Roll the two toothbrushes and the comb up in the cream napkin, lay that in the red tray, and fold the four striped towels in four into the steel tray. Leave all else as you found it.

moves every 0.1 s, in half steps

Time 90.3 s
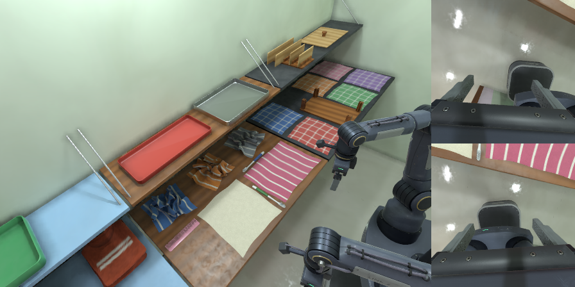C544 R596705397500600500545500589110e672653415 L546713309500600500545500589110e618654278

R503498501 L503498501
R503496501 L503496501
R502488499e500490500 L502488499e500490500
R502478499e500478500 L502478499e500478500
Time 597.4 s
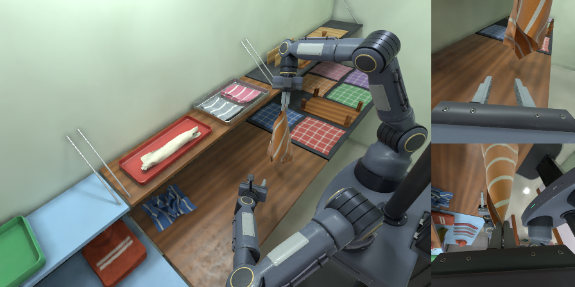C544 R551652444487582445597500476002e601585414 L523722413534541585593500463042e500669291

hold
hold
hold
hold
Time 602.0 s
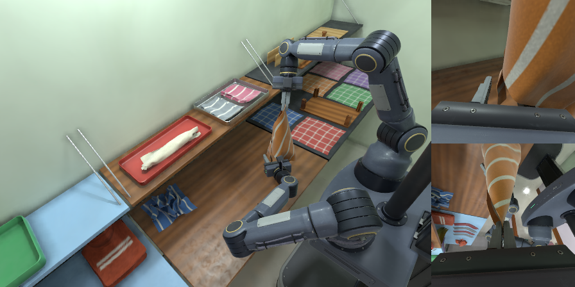C544 R551652444487582445597500476002e602585414 L540720448484521596599500516042e497694335

hold
hold
hold
hold
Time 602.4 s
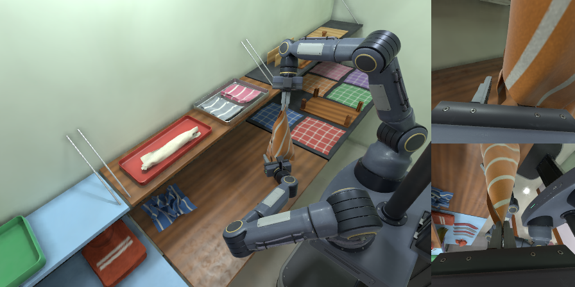C544 R551652444487582445597500476002e602585414 L540720448484521596599500516042e497694335

hold
hold
hold
hold
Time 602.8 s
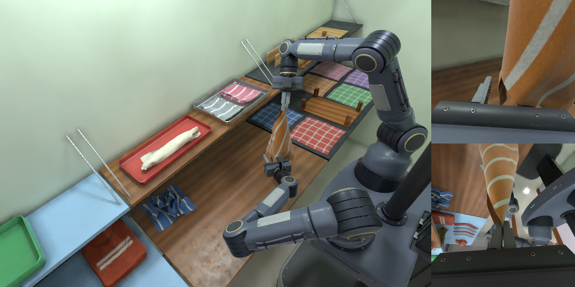C544 R551652444487582445597500476002e602585414 L540720448484521596599500516042e497694335

hold
hold
L502498499500500500493
hold
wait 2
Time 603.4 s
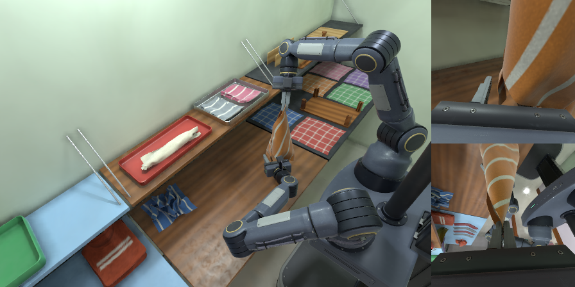C544 R551652444487582445597500476002e602585414 L540720448484521596599500516039e497694335

hold
L503500501500500500493
hold
L502498499500500500493
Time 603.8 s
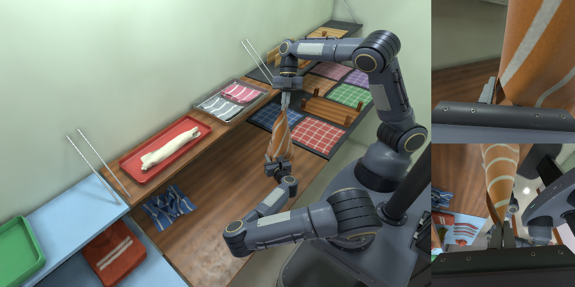C544 R551652444487582445597500476002e602585414 L540720448484521596599500516022e497694335

hold
L502498499500500500493
hold
L502500499500500500494
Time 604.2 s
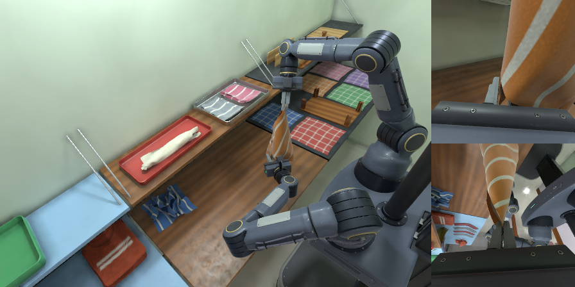C544 R551652444487582445597500476002e602585414 L540720448484521596599500516014e497694335

hold
L502498499500500500497
hold
hold
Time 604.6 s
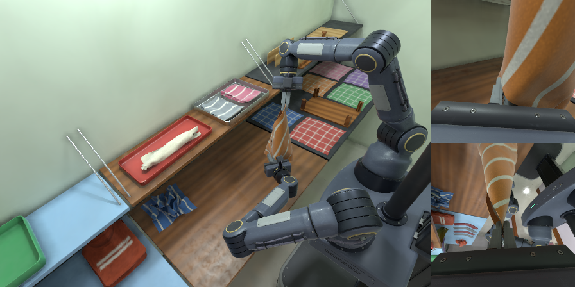C544 R551652444487582445597500476002e602585414 L540720448484521596599499516002e497694335

hold
L502500499501500502497
hold
hold
